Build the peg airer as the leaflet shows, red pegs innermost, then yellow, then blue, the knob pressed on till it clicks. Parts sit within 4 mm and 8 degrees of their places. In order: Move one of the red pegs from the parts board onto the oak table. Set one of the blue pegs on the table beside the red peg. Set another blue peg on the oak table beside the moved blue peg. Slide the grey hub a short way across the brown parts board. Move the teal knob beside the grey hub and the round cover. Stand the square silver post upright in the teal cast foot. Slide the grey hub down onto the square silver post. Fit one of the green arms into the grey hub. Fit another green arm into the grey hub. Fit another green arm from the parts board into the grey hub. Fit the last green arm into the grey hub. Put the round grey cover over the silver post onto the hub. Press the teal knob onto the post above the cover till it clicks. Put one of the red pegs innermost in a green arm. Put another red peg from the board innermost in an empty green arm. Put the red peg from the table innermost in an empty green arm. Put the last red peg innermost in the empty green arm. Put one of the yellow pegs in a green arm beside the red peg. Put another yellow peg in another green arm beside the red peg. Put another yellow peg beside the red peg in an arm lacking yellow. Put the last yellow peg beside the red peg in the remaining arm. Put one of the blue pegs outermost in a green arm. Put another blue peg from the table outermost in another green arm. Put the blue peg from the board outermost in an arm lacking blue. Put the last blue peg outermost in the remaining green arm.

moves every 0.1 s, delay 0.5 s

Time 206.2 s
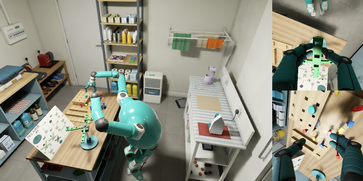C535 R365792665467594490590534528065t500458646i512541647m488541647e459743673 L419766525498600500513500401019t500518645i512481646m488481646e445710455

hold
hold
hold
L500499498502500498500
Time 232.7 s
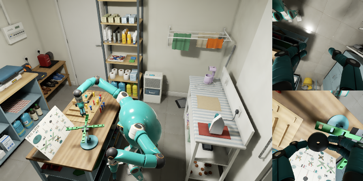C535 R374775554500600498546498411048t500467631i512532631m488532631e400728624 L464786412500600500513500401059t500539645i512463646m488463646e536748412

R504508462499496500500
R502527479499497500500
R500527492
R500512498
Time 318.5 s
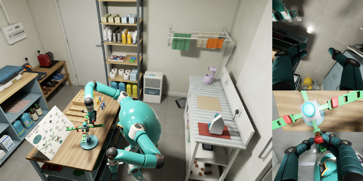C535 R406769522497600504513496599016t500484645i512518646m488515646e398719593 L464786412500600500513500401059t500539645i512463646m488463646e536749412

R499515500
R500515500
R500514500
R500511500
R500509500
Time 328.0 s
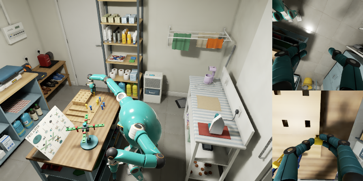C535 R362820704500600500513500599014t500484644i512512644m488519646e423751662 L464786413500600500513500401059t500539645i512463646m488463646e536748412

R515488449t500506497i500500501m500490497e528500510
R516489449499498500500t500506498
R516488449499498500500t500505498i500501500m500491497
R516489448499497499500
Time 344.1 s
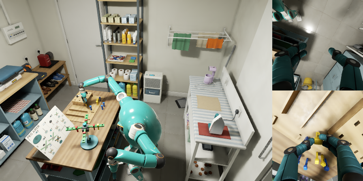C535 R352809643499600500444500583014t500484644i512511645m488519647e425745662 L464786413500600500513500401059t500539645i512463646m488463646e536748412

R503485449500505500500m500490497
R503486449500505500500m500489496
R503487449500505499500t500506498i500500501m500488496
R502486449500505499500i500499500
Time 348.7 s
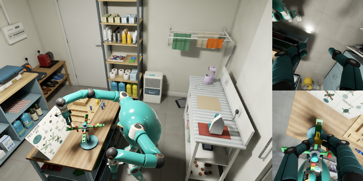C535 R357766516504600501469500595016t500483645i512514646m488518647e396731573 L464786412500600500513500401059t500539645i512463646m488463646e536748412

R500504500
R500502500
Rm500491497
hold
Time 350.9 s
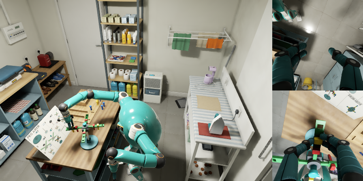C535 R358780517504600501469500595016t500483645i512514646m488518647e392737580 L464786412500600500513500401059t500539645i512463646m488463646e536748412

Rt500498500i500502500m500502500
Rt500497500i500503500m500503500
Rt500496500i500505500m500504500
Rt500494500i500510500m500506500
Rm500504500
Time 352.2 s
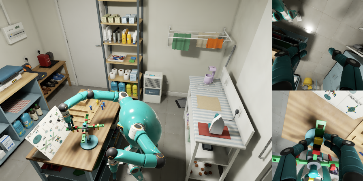C535 R358780517504600501469500595033t500474645i512524646m488525647e392737579 L464786412500600500513500401059t500539645i512463646m488463646e536748412

R500466502
R503462513500504501500
R506480532500509501500
R506500548500513500500
R506512553500514500500e496501559
R507516552501514500500e502501558
R509516551501515499500e505504555
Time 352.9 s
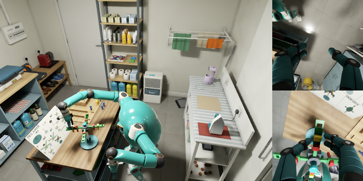C535 R358774517504600501470500595034t500474645i512525647m488525647e393734578 L464786413500600500513500401059t500539645i512463646m488463646e536748412

R509517551500515499500
R508517552500514500500
R507516551500514500500
R507516551501515500500
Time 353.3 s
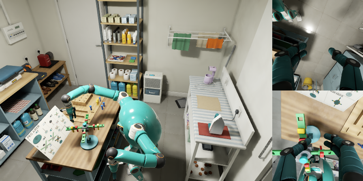C535 R360771535502600501486500599034t500474645i512525647m488525647e392732598 L464786413500600500513500401059t500539645i512463646m488463646e536748412

R508516551501515500500
R508517551500514500500
R508516551500514500500
R508516552501514500500
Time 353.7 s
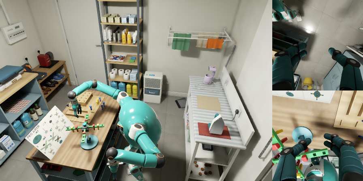C535 R364778557502600500508500600034t500474645i512525647m488525647e396734622 L464786412500600500513500401059t500539645i512463646m488463646e536748412

R508516552501514500500
R508517552500514500500
R508517551500515500500
R508516551501514500500
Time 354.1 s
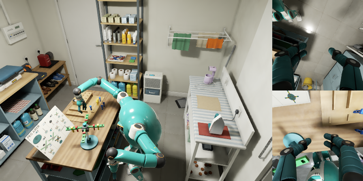C535 R368785579502600500530500596034t500474645i512525647m488525647e406738642 L464786412500600500513500401059t500539645i512463646m488463646e536748412

R507516551501514500500
R508516551500514500500
R508516552500515501500
R508516551501515501500e532501513
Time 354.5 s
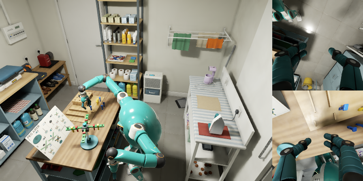C535 R372792601501600500549500587034t500474645i512525647m488525647e420740657 L464786412500600500513500401059t500539645i512463646m488463646e536748412

R508517551501514500500e528503510
R507516551500514500500
R508516550501514500500
R507514547501513501500
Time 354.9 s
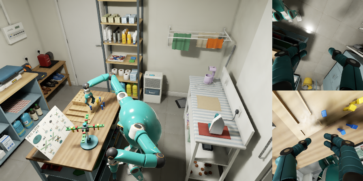C535 R375800623501600500567499574034t500474645i512525647m488525647e436740666 L464786412500600500513500401059t500539645i512463646m488463646e536748412

R505511536501510501500
R503505517
R501502504500501500500
R500500499
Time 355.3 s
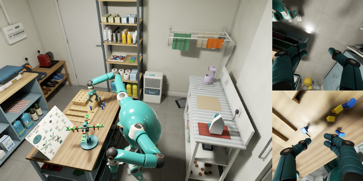C535 R379807646501600500581499558034t500474645i512525647m488525647e448741671 L464786412500600500513500401059t500539645i512463646m488463646e536748412

hold
hold
hold
hold
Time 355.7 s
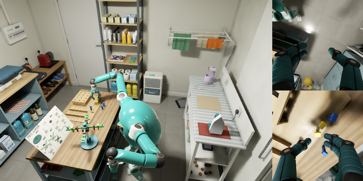C535 R381811660500600500589500546034t500474645i512525647m488525647e454740671 L464786413500600500513500401059t500539645i512463646m488463646e536748412

R499510500
R499520501500501501500
R500521501
R500516500
R500512500
R500509500
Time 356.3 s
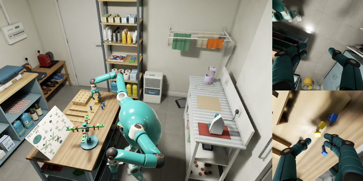C535 R381811660500600500589500546034t500474645i512525647m488525647e454740671 L464786412500600500513500401059t500539645i512463646m488463646e536748412

R500505500
hold
hold
hold
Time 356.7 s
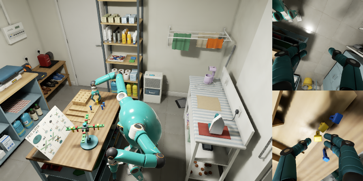C535 R381819660499600500589501545034t500474645i512525647m488525647e452740671 L464786413500600500513500401059t500539645i512463646m488463646e536748412

hold
Rt500505500i500494500m500494500
R500501500
Ri500494500
Rt500505500i500494499m500494499
Rm500496500
Rt500501500i500499500m500499500
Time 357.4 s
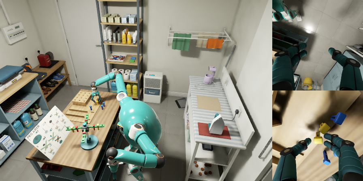C535 R381822660499600500589501545034t500474645i512525647m488525647e451740671 L464786412500600500513500401059t500539645i512463646m488463646e536748412

Rt500505498i500496499m500496499
Rt500510496i500492497m500492497
Rt500512495i500490496m500490496
hold
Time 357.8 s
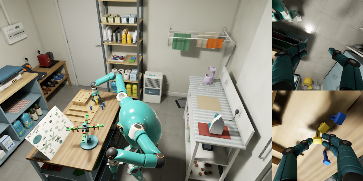C535 R381822660499600500589501545022t500479645i512518647m488519647e451740671 L464786412500600500513500401059t500539645i512463646m488463646e536748412

Rt500512496i500490497m500490497
hold
hold
hold
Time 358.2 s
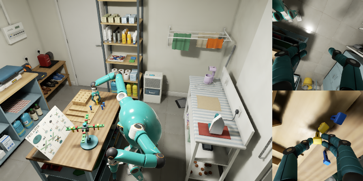C535 R381822660499600500589501545020t500481645i512517647m488518647e451740671 L464786412500600500513500401059t500539645i512463646m488463646e536748412

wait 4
R500488500e504503502
R500467500
R499454494
R500453485500501500500
R500460473500503499500
R501469461500504499500
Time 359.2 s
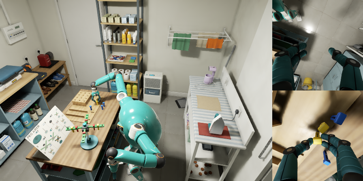C535 R381822660499600500589501545018t500481645i512516646m488517647e451740671 L464786412500600500513500401059t500539645i512463646m488463646e536748412

R501477454500504499500
R501479452500504500500
R501479452499504500500
R501479452499505500500
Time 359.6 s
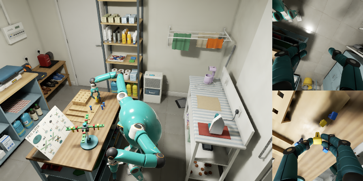C535 R381805657499600500589501545018t500481645i512516646m488517647e455740672 L464786412500600500513500401059t500539645i512463646m488463646e536748412

R500479452499505499500
R500479452499504499500
R501479453500504499500
R501479452500504500500
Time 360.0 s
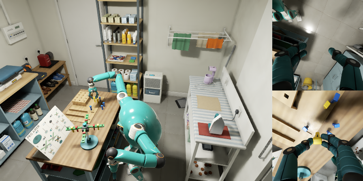C535 R381794639499600500592501539018t500481645i512516646m488517647e449739670 L464786412500600500513500401059t500539645i512463646m488463646e536748412

R501479452499505500500e467494479
R501479453499505500500e468492476
R501478452499504500500e468490472
R501480452499504499500e468490468
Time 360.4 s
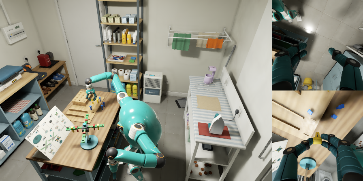C535 R382784618500600499594501533018t500481645i512516646m488517647e438739667 L464786412500600500513500401059t500539645i512463646m488463646e536748412

R501479452499505500500
R501480453500505500500
R501478452500504500500
R501479452499504500500
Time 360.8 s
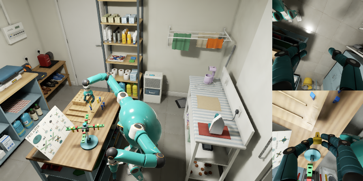C535 R382775598499600499596501526018t500481645i512516646m488517647e423737658 L464786412500600500513500401059t500539645i512463646m488463646e536748412

R501480452499505500500
R501482452499505500500e487483457
R501497460499503500500e495482467
R501520475500502500500e497495486
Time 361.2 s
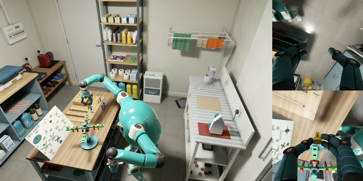C535 R382766577500600498598500520018t500481645i512516646m488517647e409732643 L464786412500600500513500401059t500539645i512463646m488463646e536748412

R501527489
R500515497
R500505499499500500500
R500500500
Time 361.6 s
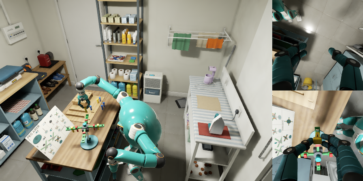C535 R382757556500600498599500513018t500481645i512516646m488517647e401726625 L464786412500600500513500401059t500539645i512463646m488463646e536748412

hold
hold
hold
hold
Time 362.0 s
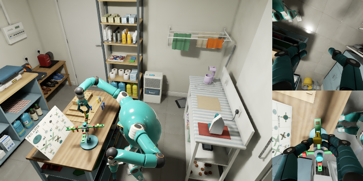C535 R383765549500600498599500511018t500481645i512516646m488517647e399726620 L464786413500600500513500401059t500539645i512463646m488463646e536748412

R501502500
R502504501499499501500
R502504501
R501503501499499500500
R500504500
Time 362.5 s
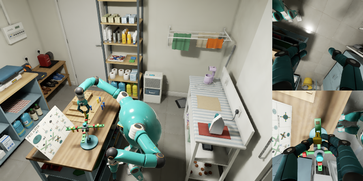C535 R383765549500600497599500511018t500481645i512516646m488517647e400726621 L464786412500600500513500401059t500539645i512463646m488463646e536748412

R500505500
R500506500
R500506500
R500504500
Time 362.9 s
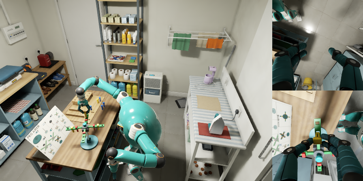C535 R383766550500600496599501512018t500481645i512516646m488517647e400726622 L464786412500600500513500401059t500539645i512463646m488463646e536748412

R500502500
hold
hold
R500500500
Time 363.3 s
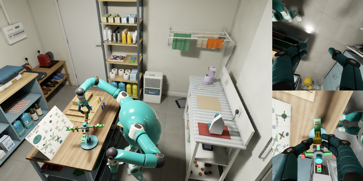C535 R383768549500600496599501513018t500481645i512516646m488517647e400727623 L464786412500600500513500401059t500539645i512463646m488463646e536748412

hold
hold
R500506500
R500513500
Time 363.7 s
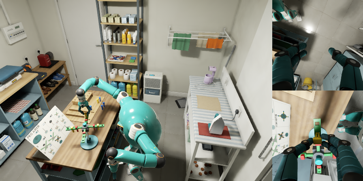C535 R383769549500600496599501513018t500481645i512516646m488517647e399728623 L464786412500600500513500401059t500539645i512463646m488463646e536748412

R500516500
R501516500
R501515499
R500514499
R500511499500499500500
R500508500
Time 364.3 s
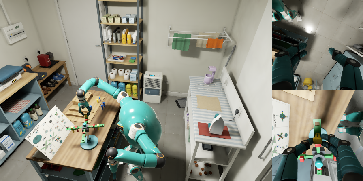C535 R383773549500600496599501513018t500481645i512516646m488517647e399729623 L464786412500600500513500401059t500539645i512463646m488463646e536748412

R500505500
hold
hold
hold
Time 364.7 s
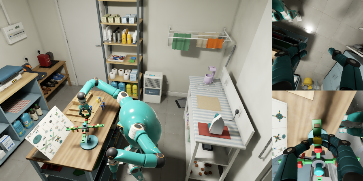C535 R383779549500600496599501513018t500481645i512516646m488517647e398731624 L464786412500600500513500401059t500539645i512463646m488463646e536748412

Rt500506498i500495498m500495498
Rt500499500i500499500m500499500
Rt500498500i500502500m500502500
Rt500498500i500503500m500503500
Rt500497500i500504500m500504500
Rt500497500i500504500m500504500
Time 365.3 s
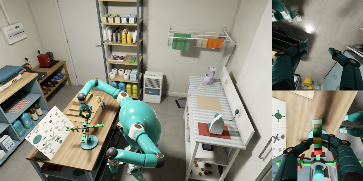C535 R383781549500600496599501513018t500481645i512516646m488517647e398732624 L464786412500600500513500401059t500539645i512463646m488463646e536748412

Ri500505500m500504500
Rm500503500
Rt500499500
hold
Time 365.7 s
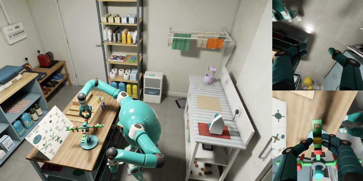C535 R383781549500600496599501513023t500479645i512519647m488519647e398732624 L464786412500600500513500401059t500539645i512463646m488463646e536748412

hold
hold
hold
R500499500
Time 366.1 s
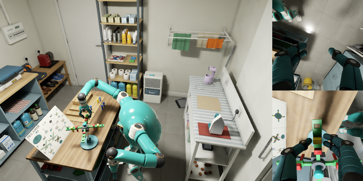C535 R383781549500600496599501513031t500476645i512524647m488523647e398732624 L464786412500600500513500401059t500539645i512463646m488463646e536748412

R500487501
R500466502500501500500
R500463513500506500500e510484506
R500482532501514500500e515492524
R498504547501519500500e519503539
R498515552500521500500
R499518551500522500500
R499519550501521499500
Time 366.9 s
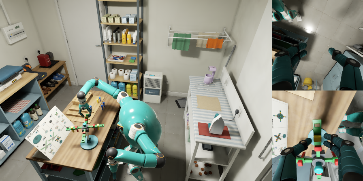C535 R383774550500600496599501513032t500475645i512524647m488524647e399730624 L464786412500600500513500401059t500539645i512463646m488463646e536748412

R499520551501521499500
R498520551501521500500
R498519551501522500500
R499519550501521499500
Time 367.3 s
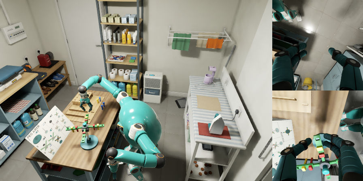C535 R383773567499600496599501488032t500475645i512524647m488524647e407730638 L464786413500600500513500401059t500539645i512463646m488463646e536748412

R499519551501521499500
R499520551501521500500
R498520551500522500500
R498519551500521500500
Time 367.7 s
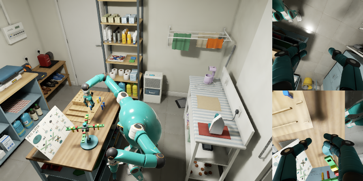C535 R383781589498600497590500457032t500475645i512524647m488524647e419736655 L464786412500600500513500401059t500539645i512463646m488463646e536748412

R499519551501521500500
R499519550501521500500e526505510
R498519550501522500500
R498520551501521500500
